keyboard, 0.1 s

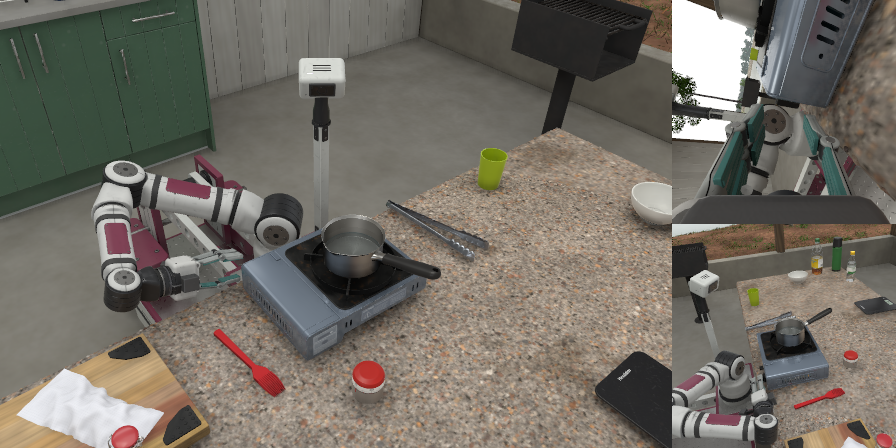R -222 905 982, 79 24 56, -3 93 -36, 46. Camera 1719, 1 62 78, 100 -2 0

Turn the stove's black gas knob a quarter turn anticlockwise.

> d3 f2 w2
